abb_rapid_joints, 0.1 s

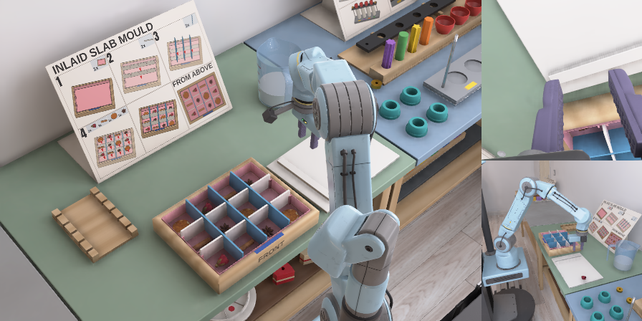R joints 28 24 -6 98 -16 68 43, 478 -267 876, 0 0 -100, -99 13 0, 35. Torso joints 339. Base. Camera -341 642 2014, 53 -46 -71, -65 -76 0
MoveAbsJ [28.1,24.1,-6.2,97.9,-15.6,68.2,43.1], vmax, fine, tool0;
g_MoveTo 34.9;
Set_torso [339.4];
Set_base [0.0,0.0,0.0];

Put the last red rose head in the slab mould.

MoveAbsJ [33.3,27.3,-6.5,92.4,-16.1,70.9,37.8], vmax, fine, tool0;
Set_base [0.0,-0.2,0.0];
